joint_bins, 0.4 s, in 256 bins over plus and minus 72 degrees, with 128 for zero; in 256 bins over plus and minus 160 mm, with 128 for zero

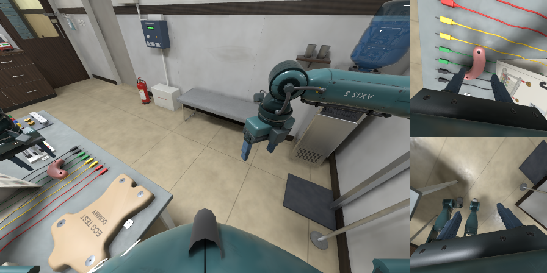R joints 103 46 -92 119 -79 92 53, 384 -157 192, 1 0 -100, 33 -94 0, 80. L joints 96 75 -108 61 -83 80 -133, 432 616 87, 0 0 -100, -88 48 0, 58. Torso joints 383. Base. Head 0 42. Camera 113 0 498, 74 0 -67, 0 -100 0

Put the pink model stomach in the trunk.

128 128 128 128 128 128 128 186 125 126 128 123 130 125 125 134 128 128 128 128 128 128
